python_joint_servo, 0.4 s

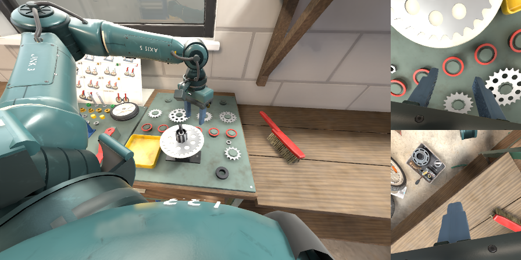R joints 134 62 -109 117 -63 99 -127, 361 -268 195, 0 0 -100, 0 100 0, 0. L joints 125 55 -122 114 -73 81 -135, 407 250 86, -1 0 -100, 13 99 0, 54. Torso joints 292. Base. Head 33 45. Camera 97 45 392, 59 39 -71, 55 -84 0
right.servo_j([2.339, 1.083, -1.901, 2.037, -1.101, 1.734, -2.211])
right.gripper.move(0.000)
left.servo_j([2.183, 0.959, -2.130, 1.996, -1.269, 1.410, -2.361])
left.gripper.move(0.054)
torso.move(0.292)
base.move(0.000, 0.000, 0.000)
head.move(0.580, 0.786)

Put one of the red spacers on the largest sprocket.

right.servo_j([2.340, 1.083, -1.900, 2.036, -1.100, 1.736, -2.211])
left.servo_j([2.103, 0.961, -2.155, 2.015, -1.354, 1.336, -2.527])
head.move(0.577, 0.786)
